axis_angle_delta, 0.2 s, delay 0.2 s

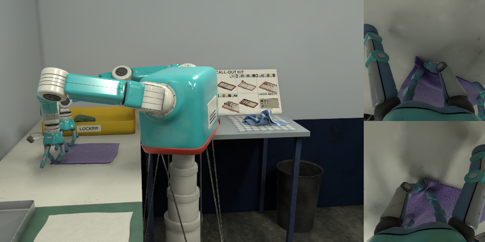R 559 6 13, -1 1 -100, -100 -5 1, 5, tips 0 -9 123, 96 0 108, 0 10 122, -96 0 108. L 496 200 13, -1 0 -100, 100 5 -1, 4, tips 0 8 124, 96 0 109, 0 -10 122, -95 0 110. Base. Camera -384 1455 573, 25 -93 -26, -97 -26 0

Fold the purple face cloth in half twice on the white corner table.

right position: 0.1 0.0 -0.3; rotation: -0.51 -0.86 0.03 0.1; gripper: 0.0; thumb: 0.0 0.8 0.0; index: 0.1 0.0 0.0; middle: 0.0 0.2 0.1; ring: 0.0 0.0 0.0
left position: 0.1 0.0 -0.3; rotation: 0.96 0.28 -0.06 0.1; gripper: 0.0; thumb: 0.0 -1.4 -0.8; index: -0.1 0.0 0.0; middle: 0.0 1.5 -0.9; ring: 0.0 0.0 -0.1
